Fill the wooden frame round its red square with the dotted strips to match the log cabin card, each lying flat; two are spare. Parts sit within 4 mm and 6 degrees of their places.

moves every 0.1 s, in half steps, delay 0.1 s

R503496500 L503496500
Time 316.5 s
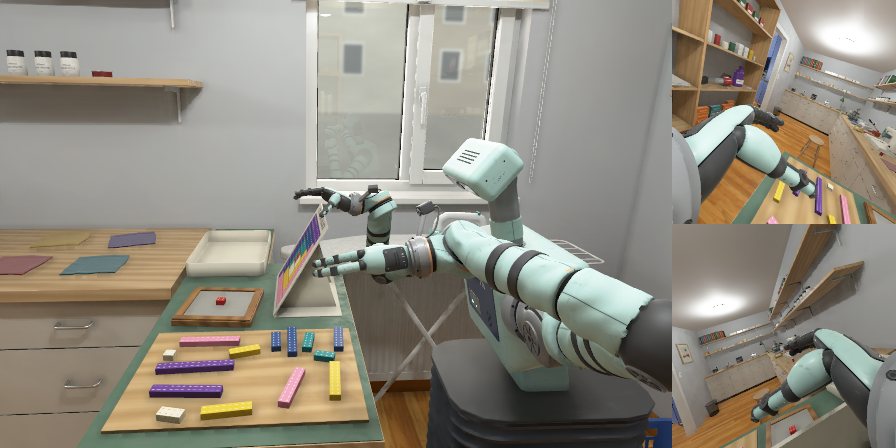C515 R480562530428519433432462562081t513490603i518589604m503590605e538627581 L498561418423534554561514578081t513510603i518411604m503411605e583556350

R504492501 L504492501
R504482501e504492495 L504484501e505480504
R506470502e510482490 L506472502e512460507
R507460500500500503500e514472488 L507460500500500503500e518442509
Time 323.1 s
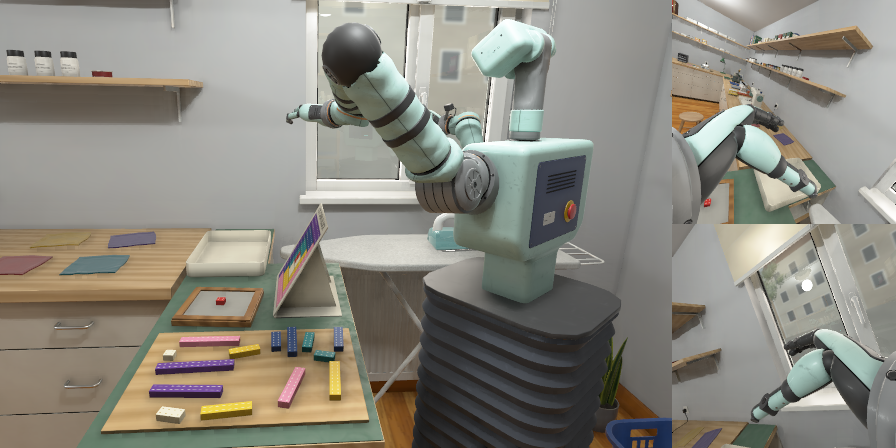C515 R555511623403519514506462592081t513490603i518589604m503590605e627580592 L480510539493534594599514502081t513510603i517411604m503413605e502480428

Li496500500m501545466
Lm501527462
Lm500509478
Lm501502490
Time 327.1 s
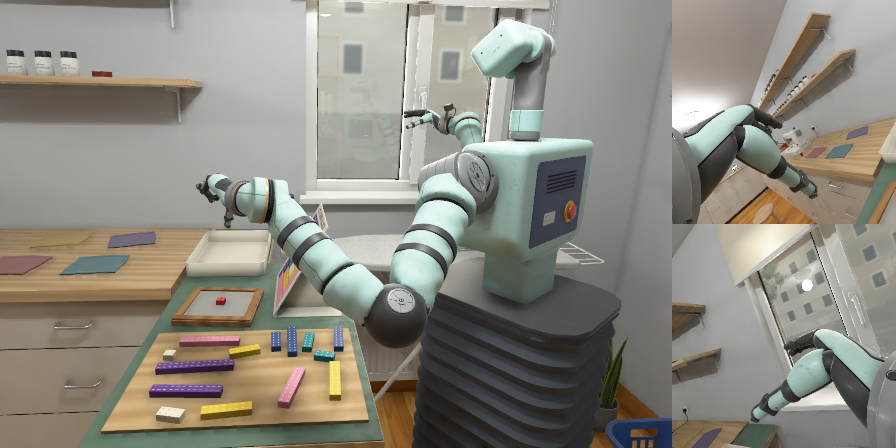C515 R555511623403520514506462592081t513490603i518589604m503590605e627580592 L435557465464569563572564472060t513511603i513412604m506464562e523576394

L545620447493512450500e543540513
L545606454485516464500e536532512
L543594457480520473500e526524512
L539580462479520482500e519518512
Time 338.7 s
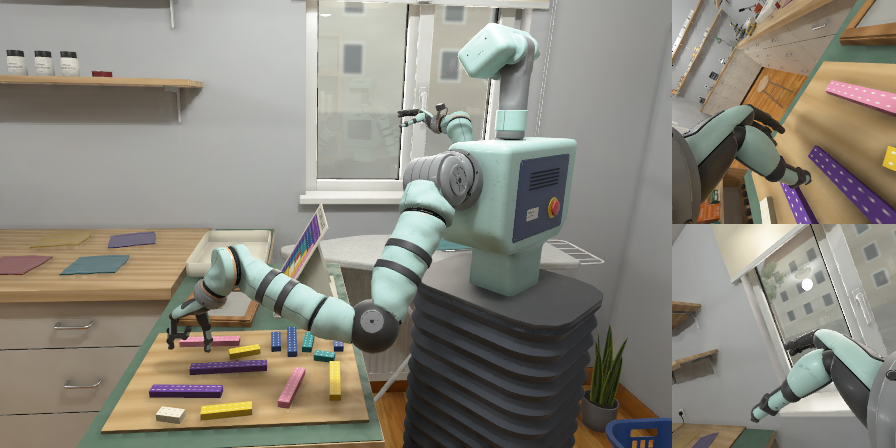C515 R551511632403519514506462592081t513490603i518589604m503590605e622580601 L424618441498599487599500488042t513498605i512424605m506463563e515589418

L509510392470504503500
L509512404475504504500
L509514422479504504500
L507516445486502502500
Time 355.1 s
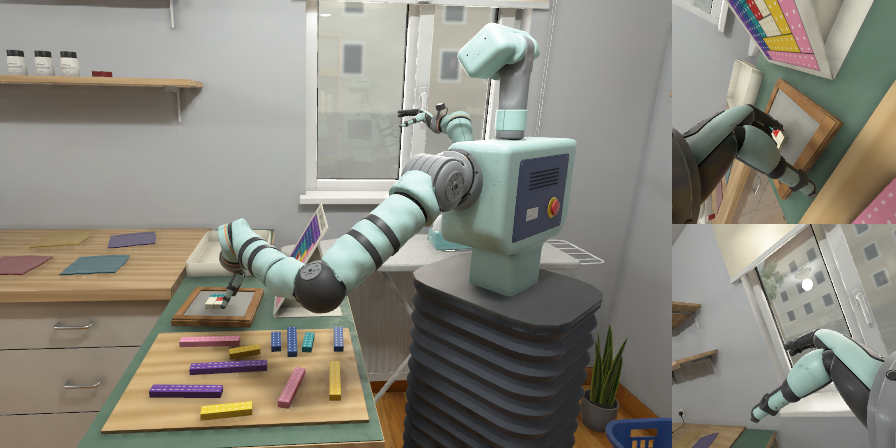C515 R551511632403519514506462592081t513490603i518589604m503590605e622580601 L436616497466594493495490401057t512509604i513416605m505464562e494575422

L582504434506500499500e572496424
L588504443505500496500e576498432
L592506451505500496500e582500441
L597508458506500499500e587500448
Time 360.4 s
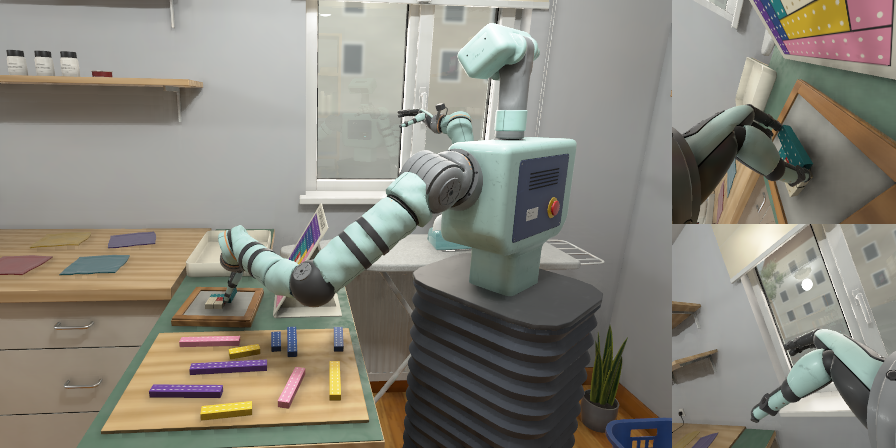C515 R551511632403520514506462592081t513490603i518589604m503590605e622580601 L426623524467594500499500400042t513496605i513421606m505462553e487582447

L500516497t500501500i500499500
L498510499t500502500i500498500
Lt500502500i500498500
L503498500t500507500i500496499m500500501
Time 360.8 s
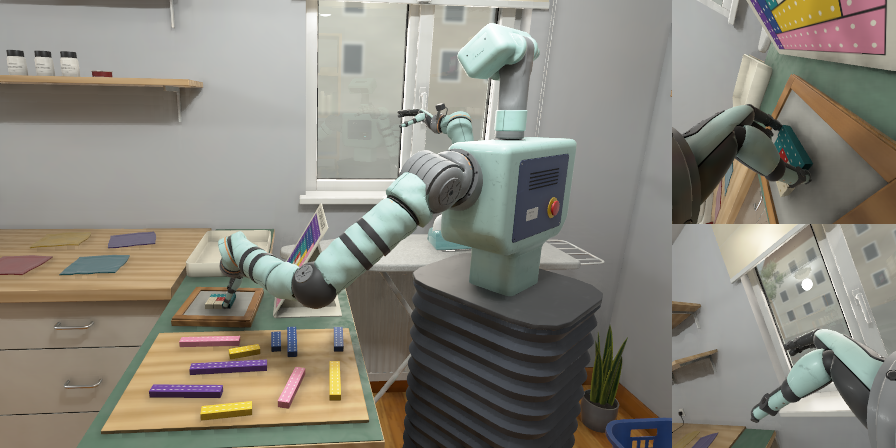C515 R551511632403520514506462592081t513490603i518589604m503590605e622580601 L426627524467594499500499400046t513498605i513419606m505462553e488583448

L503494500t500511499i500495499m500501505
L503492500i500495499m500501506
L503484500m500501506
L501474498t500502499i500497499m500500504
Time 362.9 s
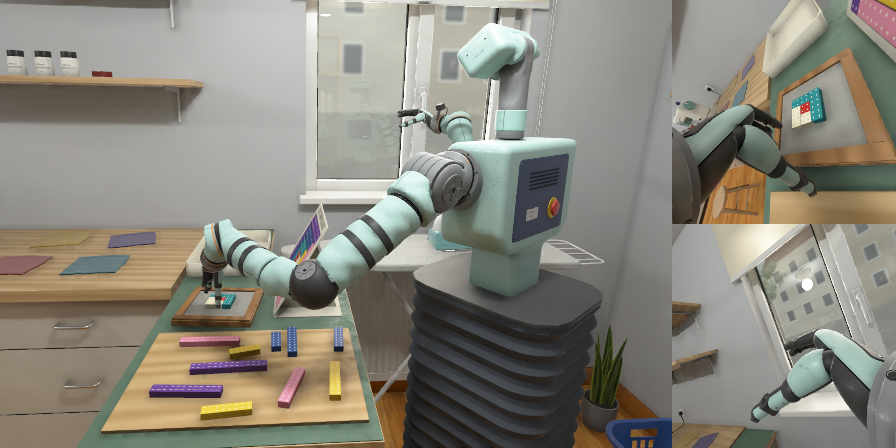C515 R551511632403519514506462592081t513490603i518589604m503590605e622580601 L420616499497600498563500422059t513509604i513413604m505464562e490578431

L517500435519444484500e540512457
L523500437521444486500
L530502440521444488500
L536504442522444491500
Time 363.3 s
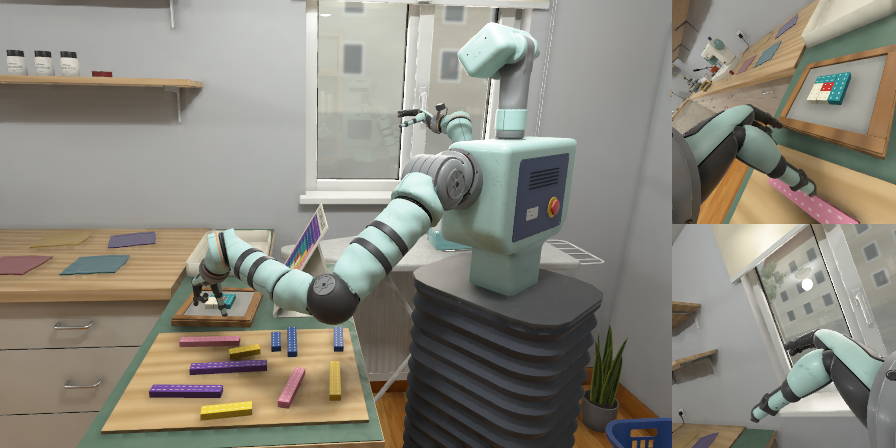C515 R551511632403520514506462592081t513490603i518589604m503590605e622580601 L424617486507599515590500456059t513509604i513413604m505464562e501581421

L544504445525444494500
L551506449525444496500e590544477
L561510453524444498500e602550491
L564512455523446502500
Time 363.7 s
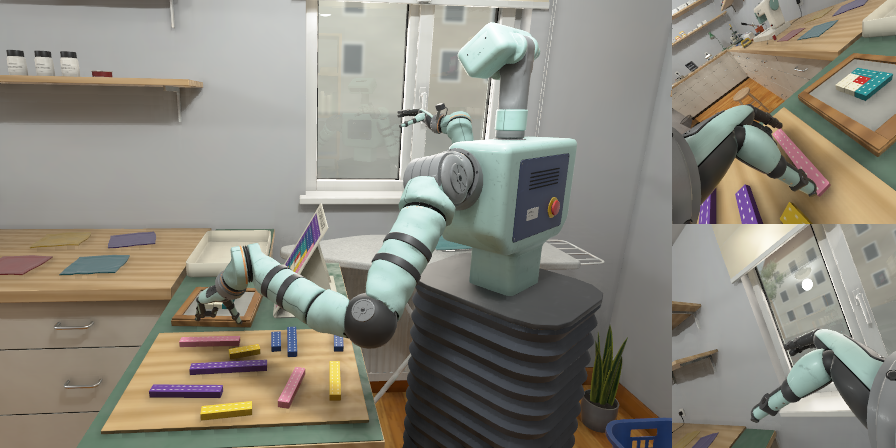C515 R551511632403520514506462592081t513490603i518589604m503590605e622580601 L434618474500594535600500498059t513509604i513413604m505464562e520590415

L562514461519452504500
L556516472516460505500
L540518483510476503500
L526520489504490501500
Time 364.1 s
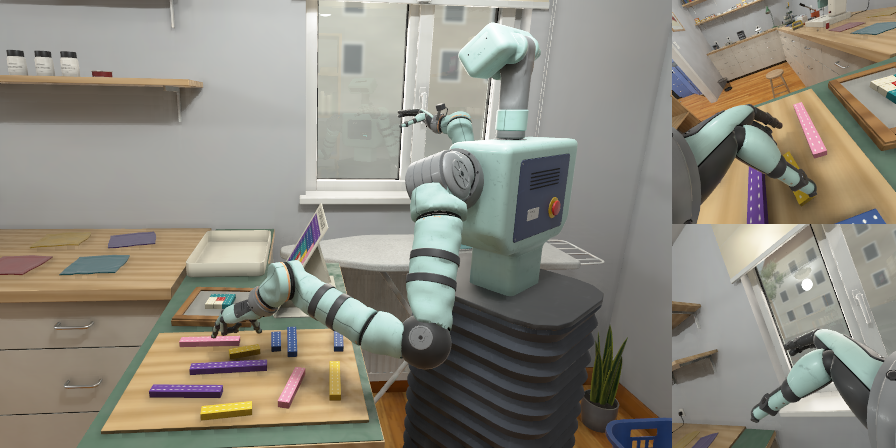C515 R551511632403519514506462592081t513490603i518589604m503590605e622580601 L445622466484587546595501532059t513509604i513413604m505464562e541597419

L512512497
hold
hold
L501498498
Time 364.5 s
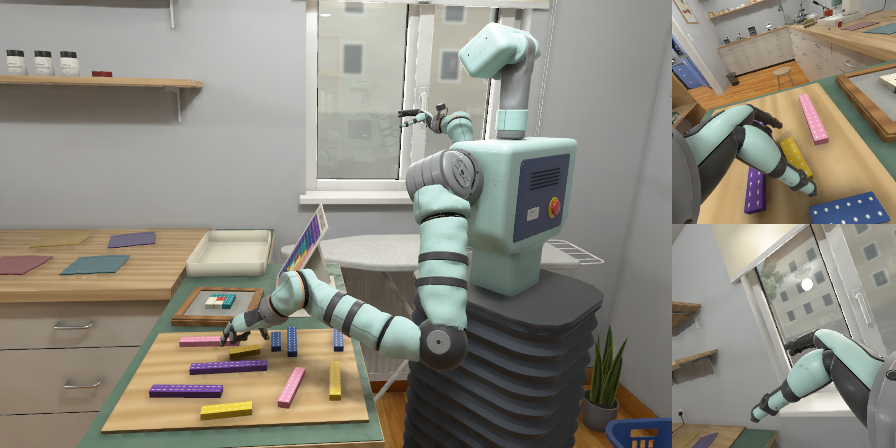C515 R551511632403519514506462592081t513490603i518589604m503590605e622580601 L447624466483587547594500534059t513509604i513413604m505464562e543597419

hold
hold
hold
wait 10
L503508500501498498500t500493501i500508501
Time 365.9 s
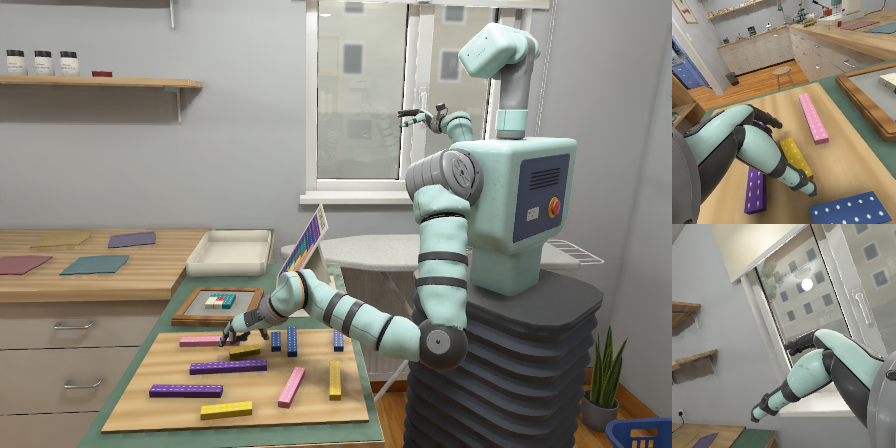C515 R551511632403519514506462592081t513490603i518589604m503590605e622580601 L447624466483587547594500534059t513509604i513413604m505464562e543597419

L504520501503498500500
L503522500t500494500i500507500
L503520500t500496500i500505500
L503510500t500496500i500506500
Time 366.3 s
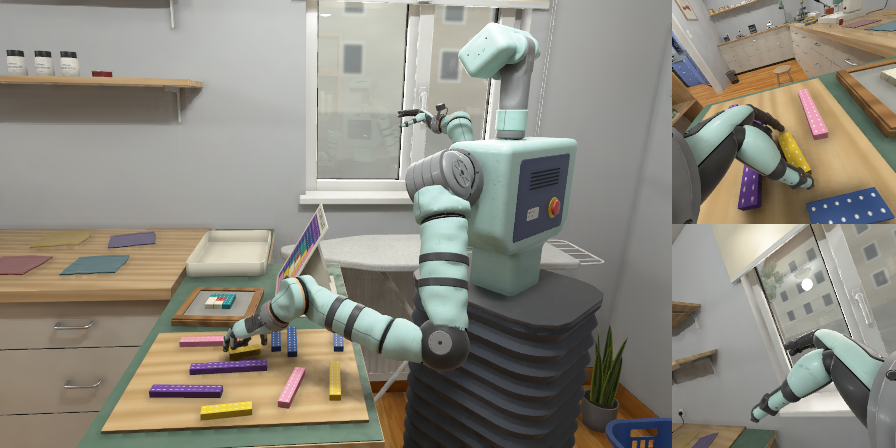C515 R551511632403519514506462592081t513490603i518589604m503590605e622580601 L448629466483586547594500535047t513502605i513421605m505464562e544598421

Lt500495500i500506500
Lt500499500i500502500
Lt500494501i500507501
Lt500488501i500512501m500500497
Lt500484501i500515500
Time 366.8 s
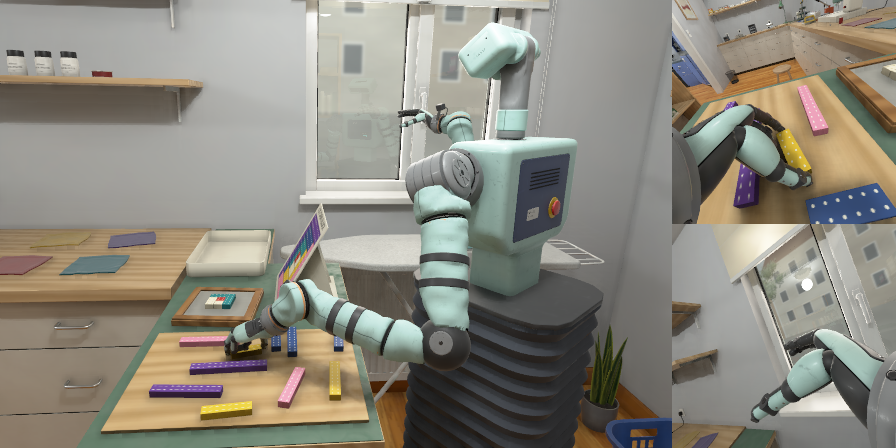C515 R551511632403519514506462592081t513490603i518589604m503590605e622580601 L448630466483586547594500535043t513500605i513425606m505464561e545598421

hold
Lm500500497
hold
L500496500i501514500m500500497
L498482503
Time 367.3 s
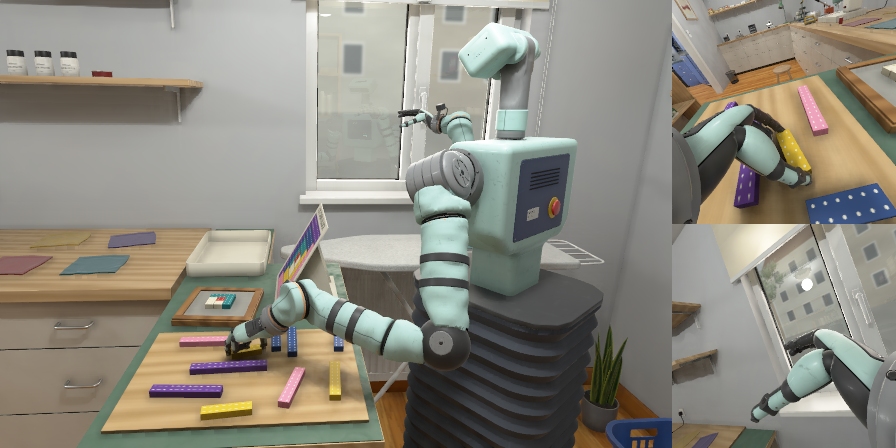C515 R551511632403519514506462592081t513490603i518589604m503590605e622580601 L448629466483586547594500535042t513499605i512425606m505464557e544598421

L494468511500502500500m500500497
L482458531500508500500
L467456553500514500500
L456462572500518500500t501486500m500499499
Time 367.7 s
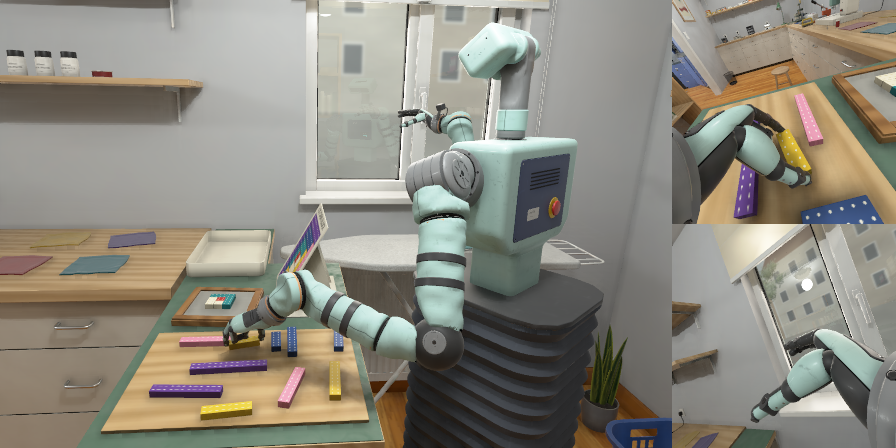C515 R552511632403519514506462592081t513490603i518589604m503590605e622580601 L445623471485586548595500531042t512499605i512425606m505464554e536598422

L447468583500520500500
L444476588500520500500
L444482588500520500500
L445486589499522502500
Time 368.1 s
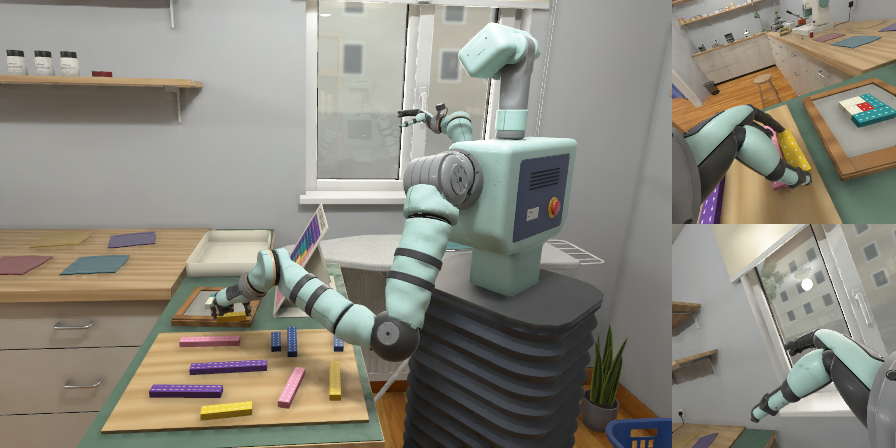C515 R551511632403520514506462592081t513490603i518589604m503590605e622580601 L433617490493587549599499516043t513499605i512425606m505463553e517598431

L448492586500522503500
L453506575502518501500
L465518559500514500500
L481524536
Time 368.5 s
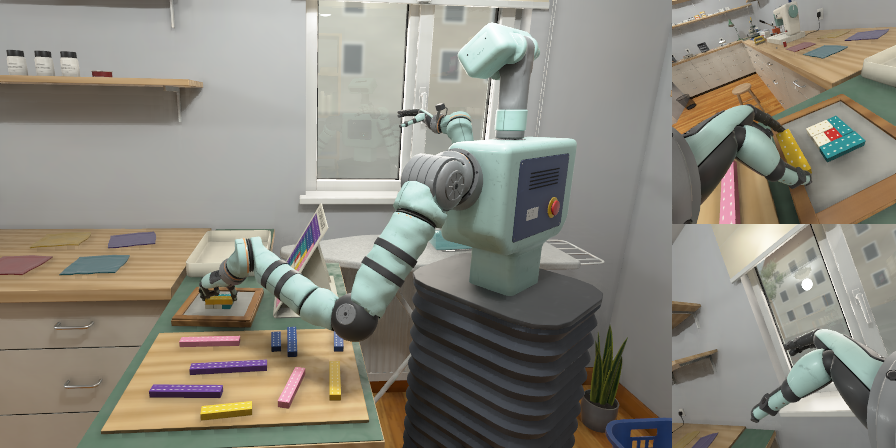C515 R551511632403520514506462592081t513490603i518589604m503590605e622580601 L422618508500587550600499501043t513499605i512425606m505463553e503595443

L491524516
L499514504
hold
hold
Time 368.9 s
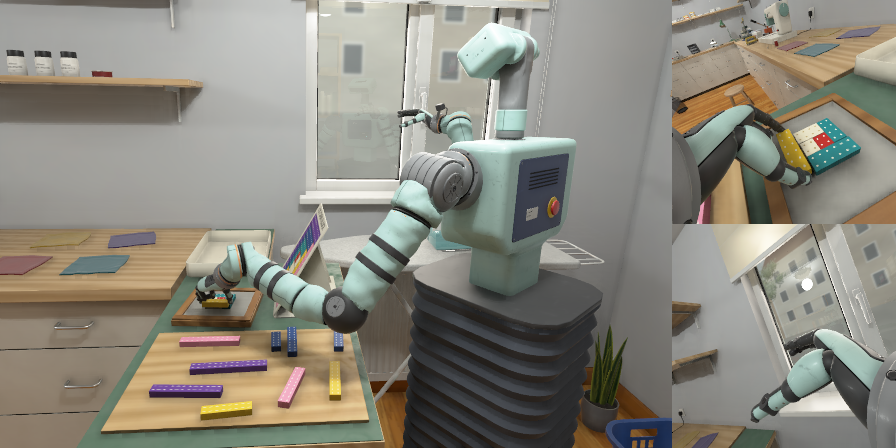C515 R551511632403520514506462592081t513490603i518589604m503590605e622580601 L420623511501587549600500499043t513499605i512425606m505463553e502595445

hold
L500510503502502501500t500489501i501511500
L499522504503502502500t500496500i500504500
L499518504t500501500i500499500
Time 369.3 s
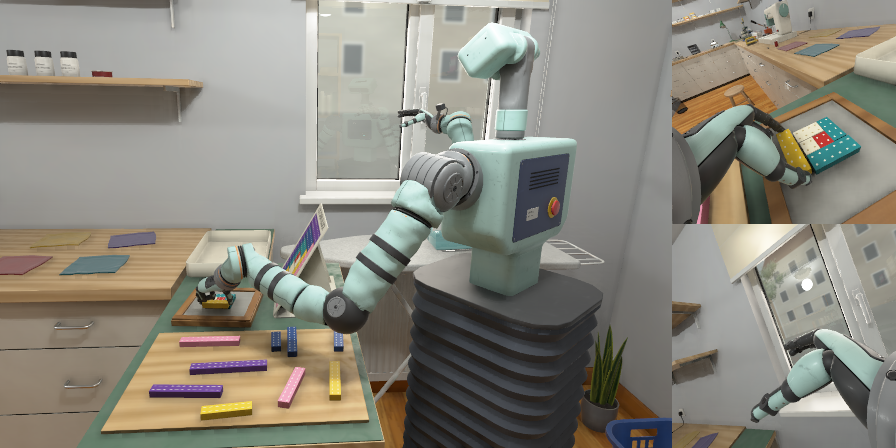C515 R551511632403520514506462592081t513490603i518589604m503590605e622580601 L420625512500587550600500499043t512499605i513425606m505463553e503596446

L502510504t500501500i500499500
Lt500502500i500498500
L503498500t500502500i500498500
L503496500t500505500i500493500m500500501
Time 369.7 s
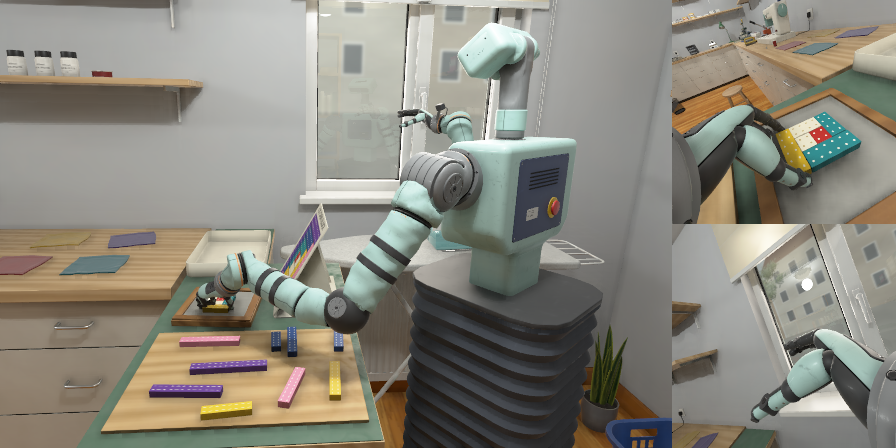C515 R551511632403519514506462592081t513490603i518589604m503590605e622580601 L419627512500586551600501499047t512502605i512422605m505463553e503596446

L503492500t500508499i500489499m500501505
L501482498m500500505
L501474498m500500505
L503468500m500500505
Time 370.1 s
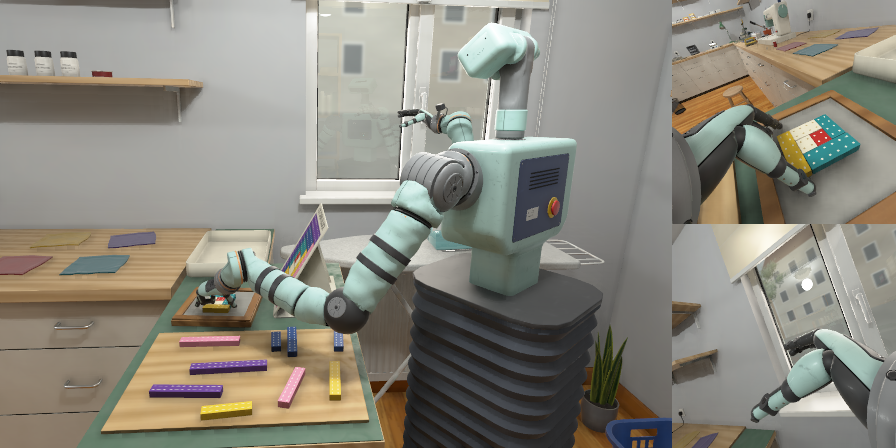C515 R551511632403520514506462592081t513490603i518589604m503590605e622580601 L419624512500586551600501499059t512509604i512413605m505463558e503596446

L503468500i500498499
L501478498
L501490498
hold
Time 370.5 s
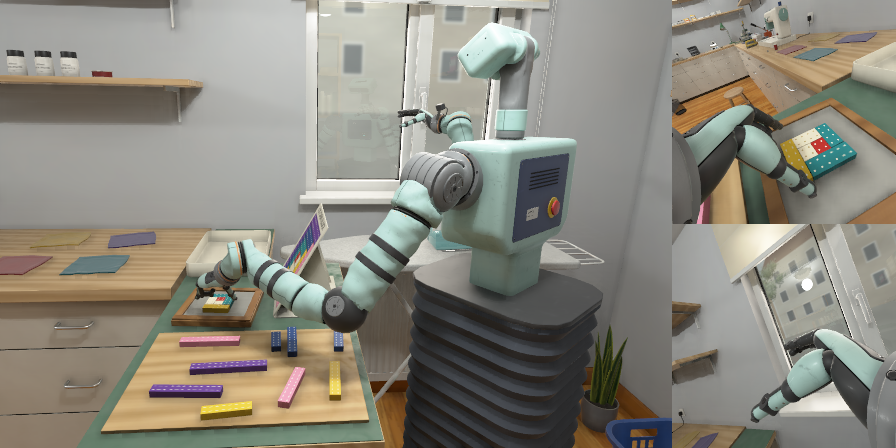C515 R551511632403519514506462592081t513490603i518589604m503590605e622580601 L419620512500586551600501499059t512510603i512415605m505463562e502595445

hold
L506488489499494502500t500495501i500505500
L511478476497486500500t500490501i500511500
L519478454498474499500t500487501i500510500
L527484435500462500500t500488500
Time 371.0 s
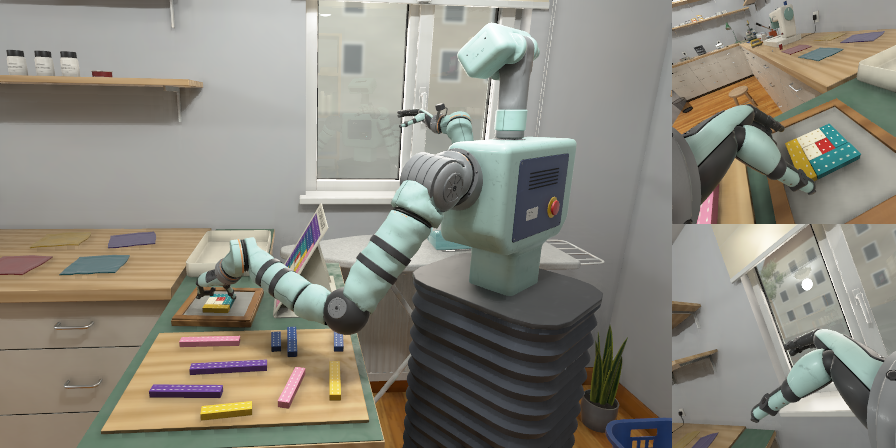C515 R551511632403520514506462592081t513490603i518589604m503590605e622580601 L421618508496587549600501507047t512503605i512424607m505463562e505597443

L531488418500454500500t500489500i500506499
L535492411500450500500i500504500
L536496409500448500500i500504500
L536498409500446500500t500501500e560522503
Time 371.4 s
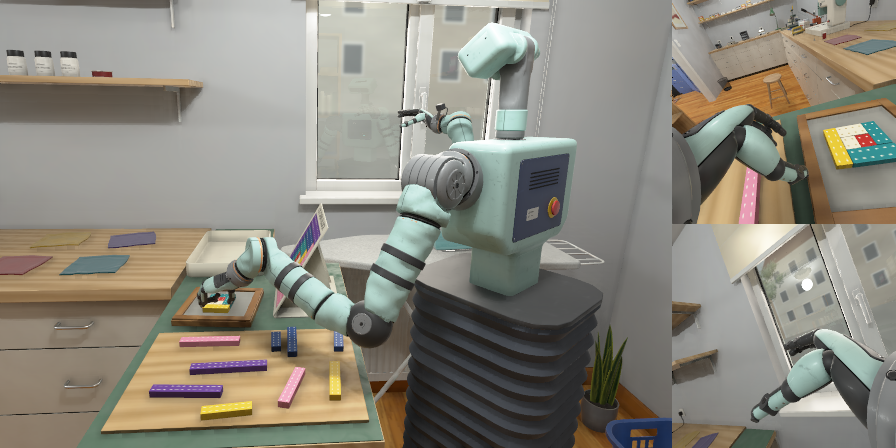C515 R551511632403519514506462592081t513490603i518589604m503590605e622580601 L427616490479586546591500541032t512491605i513430606m505463562e519603441

L535500406500446500500t500497500i500504500e555520507
L535500406497448500500e553518513
L535502406497448500500t500496500e547516518
L535502406498446499500t501495499i501505499e540510517
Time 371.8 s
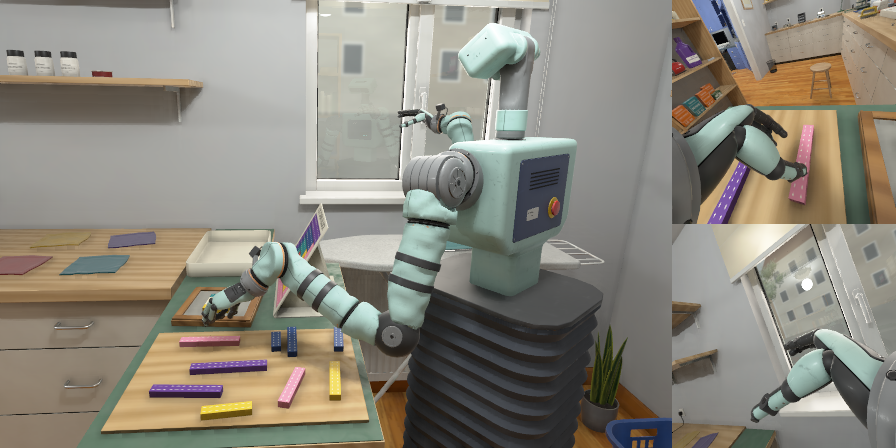C515 R551511632403519514506462592081t513490603i518589604m503590605e622580601 L433616469463586534568501573028t513489605i513434606m505463562e531606443

L535504406498446499500t500499500i500501500e528504496
L534504408498448499500i500499500e518496476
L533504407500448500500e516498485
L533506407500448500500e513498490
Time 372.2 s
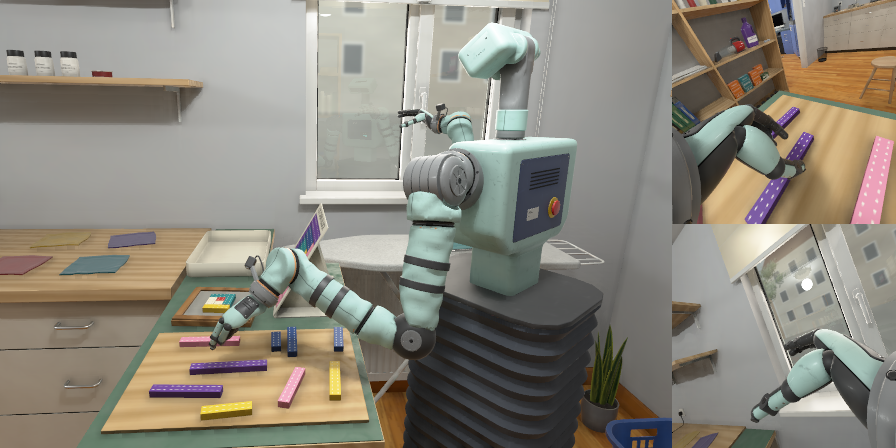C515 R551511632403519514506462592081t513490603i518589604m503590605e622580601 L440617448453586518535500594025t513487605i513435605m505463562e536606440

L533510407498448499500e510502497
L530510410497448500500e505504514
L526512422498454499500e501504518
L524514435500464500500e498504513
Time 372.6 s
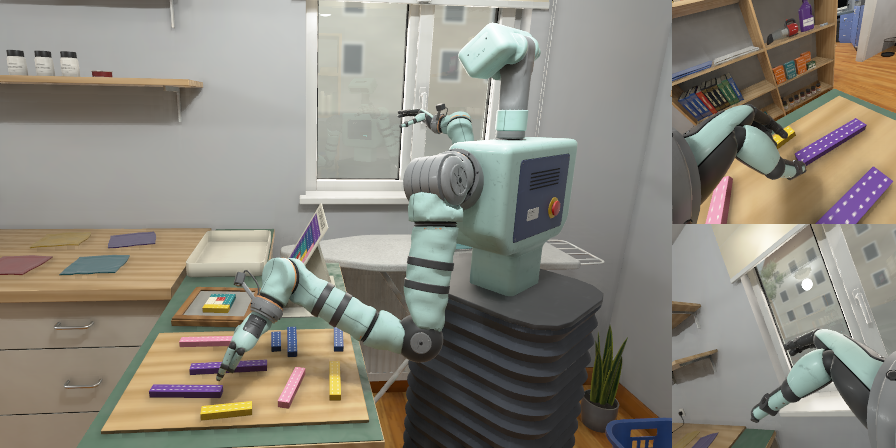C515 R551511632403519514506462592081t513490603i518589604m503590605e622580601 L447620427450586498497500600026t513487605i513434605m505463562e538607441

L518518453500476500500e503502502
L510518470
L506510485498496499500
hold
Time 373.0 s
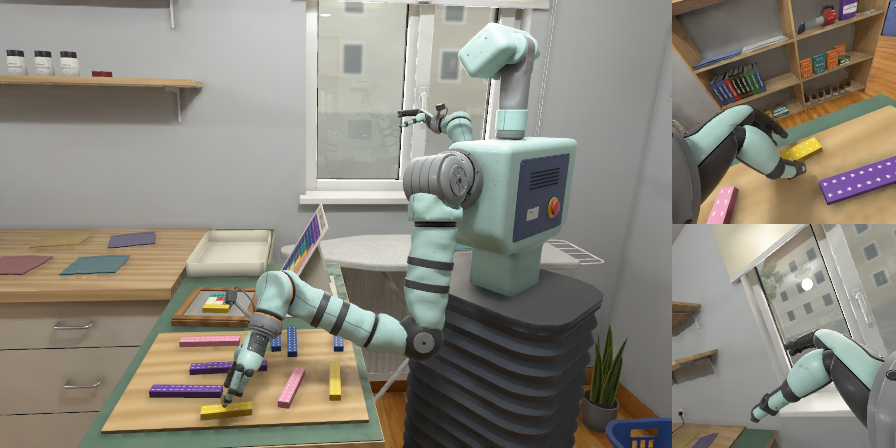C515 R551511632403519514506462592081t513490603i518589604m503590605e622580601 L450624418451587491482500598026t513487605i513434605m505463562e539607441

hold
hold
L500510500502502501500t500495500i500505500
L500522500
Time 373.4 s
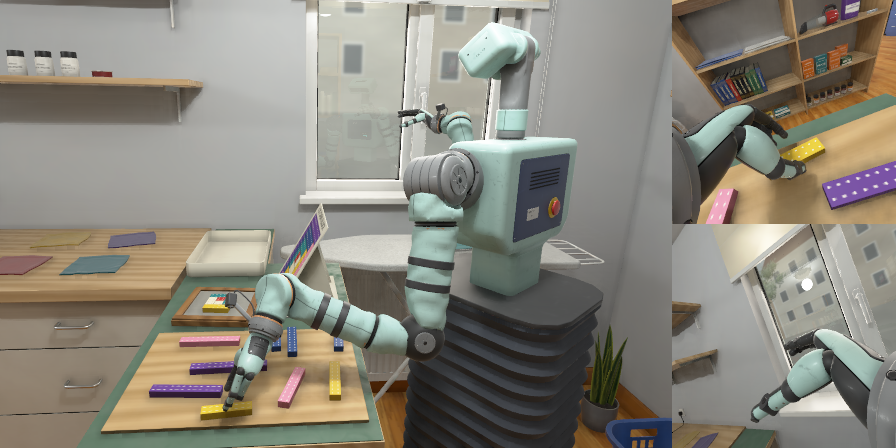C515 R551511632403520514506462592081t513490603i518589604m503590605e622580601 L450625418451587491482500598025t513486605i513435605m505463562e539607440

L502522501t500495500i500505500
L503518500t500495500i500505500
L501510498t500495500i500505500
Lt500495500i500505500
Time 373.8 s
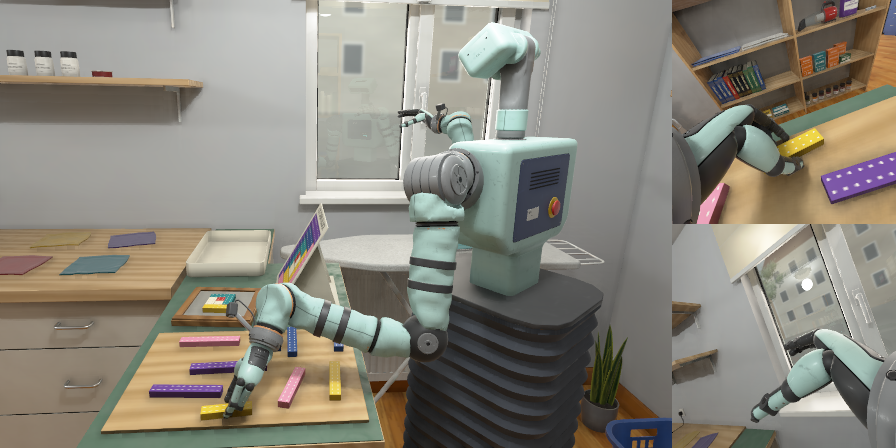C515 R551511632403519514506462592081t513490603i518589604m503590605e622580601 L449630418450586492483500598015t513480605i513442605m505463562e540607440

Lt500495500i500505500
Lt500495500i500505500
Lt500495500i500506500
L503498500499500502500t500496499i500505499
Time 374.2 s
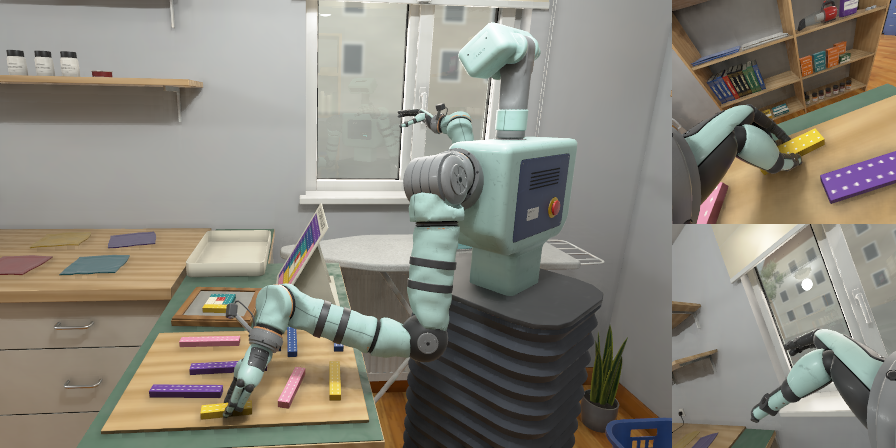C515 R551511632403519514506462592081t513490603i518589604m503590605e622580601 L449630418450586492483499598010t513477605i513445606m505463562e540607440

Lt501491497i502510497m500500498
L500496500t501486495i502514495m500500497
L494484505i502513495
L485472514500506500500t501484495i502514495m500500497
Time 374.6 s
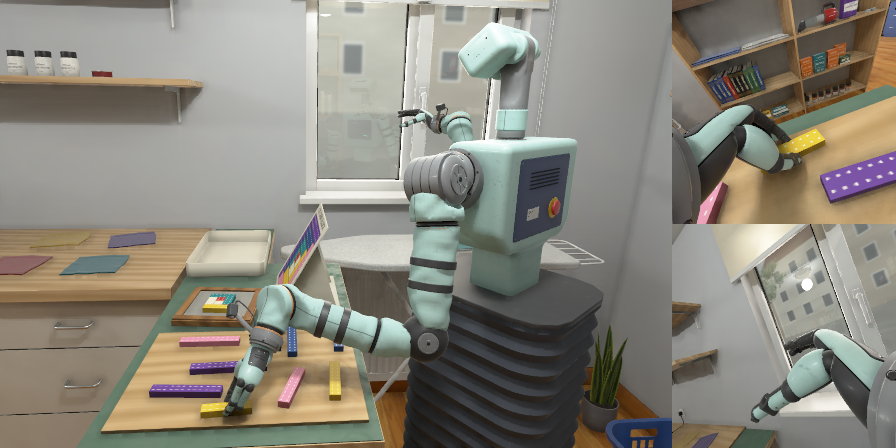C515 R551511632403519514506462592081t513490603i518589604m503590605e622580601 L449629419450586491483500598009t513476604i513447605m505463560e540607441

L469468524500522500500e482494481
L458470533500540500500t501485496m500500497e483484457
L453474539500554500500e485478444
L449478544500562500500e484470435
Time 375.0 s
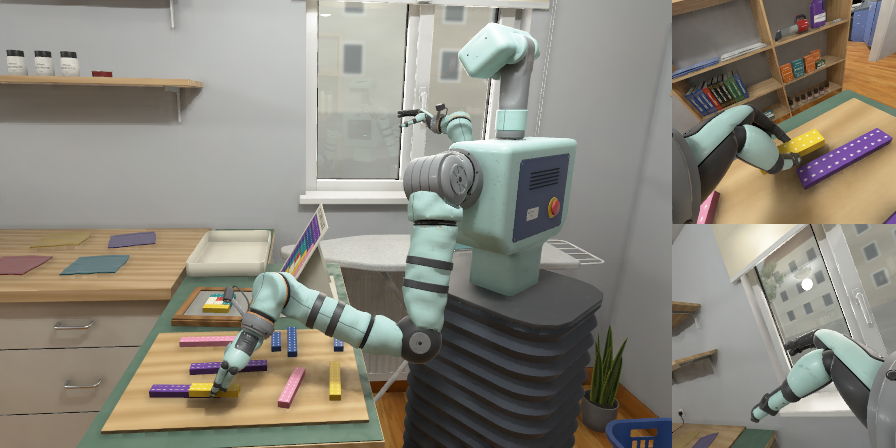C515 R551511632403519514506462592081t513490603i518589604m503590605e622580601 L440623427450586504510501600008t513476604i513447605m505463557e536604433

L447482547503564500500m500500498e478464433
L449482551503564500500e472460434
L449484554502564501500e466456439
L451486555502564501500m500499498e459452444
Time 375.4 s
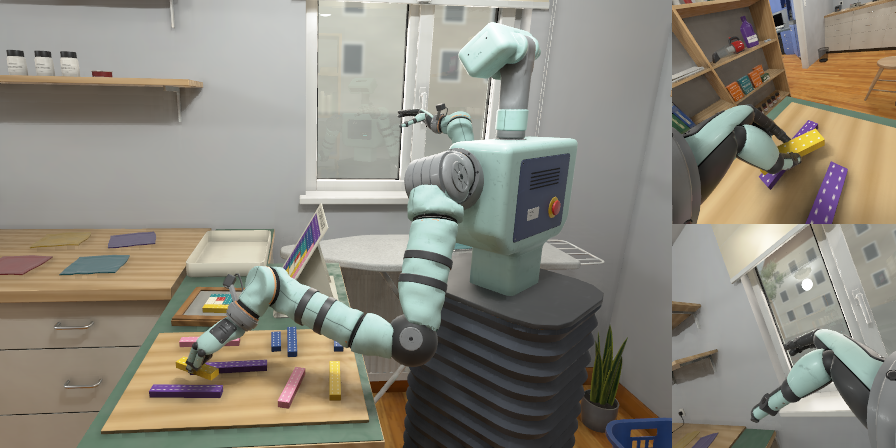C515 R551511632403519514506462592081t513490603i518589604m503590605e622580601 L428620439458587527555501584008t513476605i513447605m505463555e529596420

L453486559502564501500
L453488565500564500500
L454488571501562498500
L455488576503562500500
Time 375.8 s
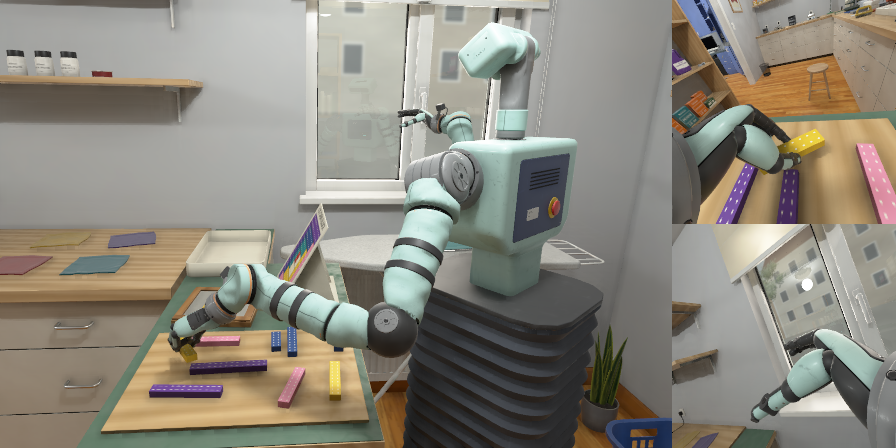C515 R551511632403519514506462592081t513490603i518589604m503590605e622580601 L418618454476587543587500549009t513476605i513447605m505462553e516585413

L457488583503560500500
L458488589502556501500
L461488598502550501500
L467486608502542501500
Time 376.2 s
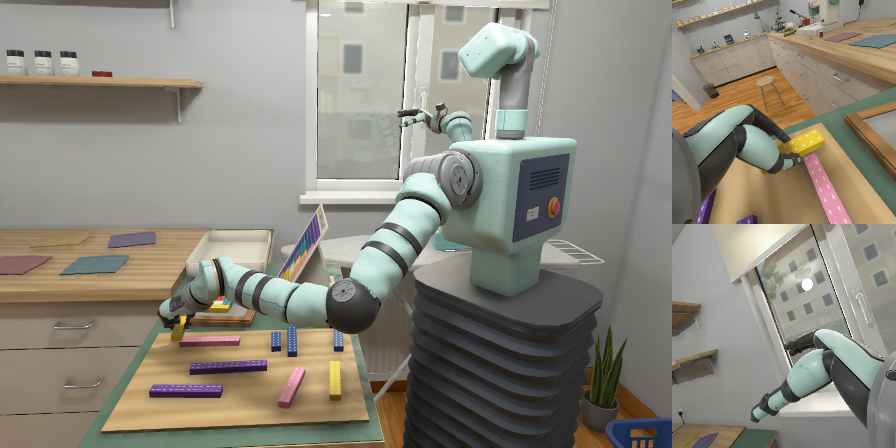C515 R551511632403520514506462592081t513490603i518589604m503590605e622580601 L409617474495587549600500509009t513476605i513447605m505462553e499577418

L475488614502524501500
L481492618
L489498622
L497502618500500500500
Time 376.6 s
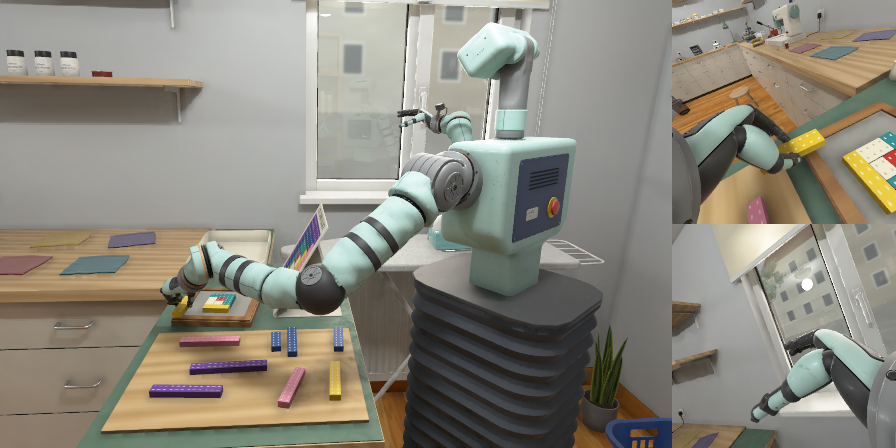C515 R551511632403520514506462592081t513490603i518589604m503590605e622580601 L405617500501587550600500499009t513476605i513447605m505462553e489579435

L502508604
L505516586
L505520556
L506520529
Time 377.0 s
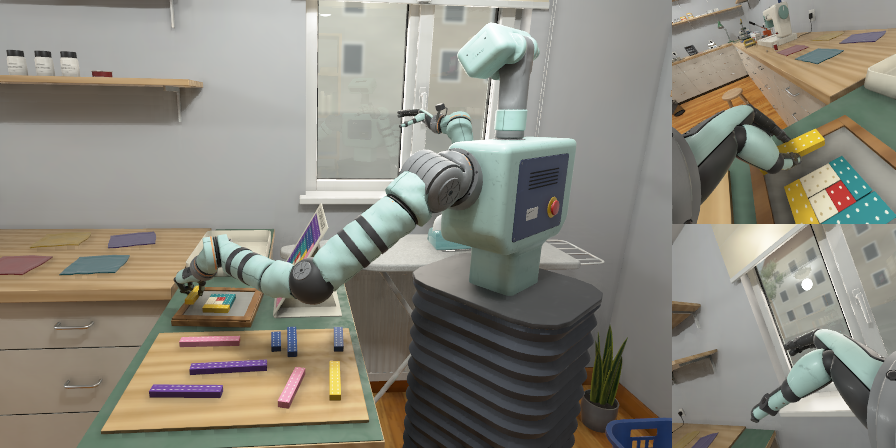C515 R551511632403520514506462592081t513490603i518589604m503590605e622580601 L405621519501587550600500499009t513476605i513447605m505462553e486582450

L504512511
hold
hold
hold
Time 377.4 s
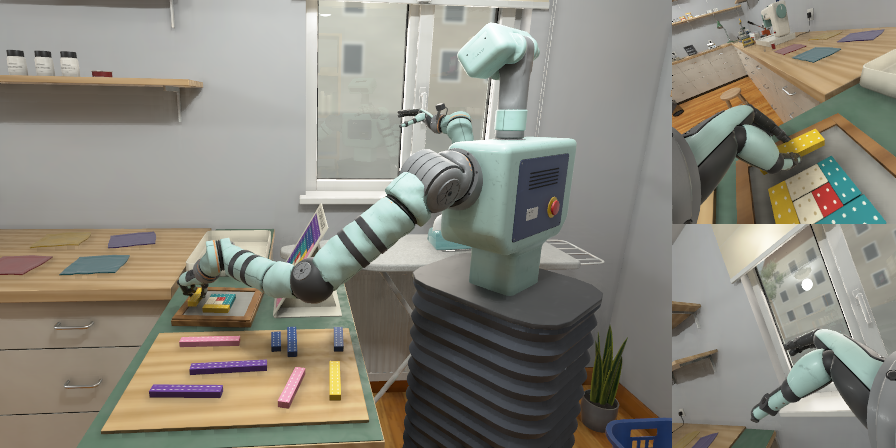C515 R551511632403519514506462592081t513490603i518589604m503590605e622580601 L405623521501587550600500499009t513476605i513447605m505462553e486583452

L503506500502498501500t501489497i502511497
L502514497t500496499i500504499
L502514497502498501500t500501500i500499500
L503510500t500501500i500499500
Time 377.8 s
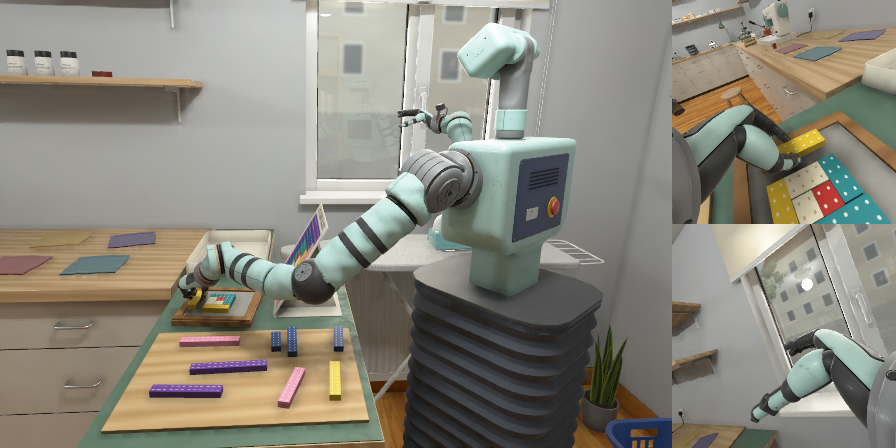C515 R551511632403520514506462592081t513490603i518589604m503590605e622580601 L405626521500586551600500500011t512477605i513446606m505462553e487584452

L503504500t500502500i500498500
L503500500t500502500i500498500
Lt500504500i500497500
L503496500500500497500t500503500
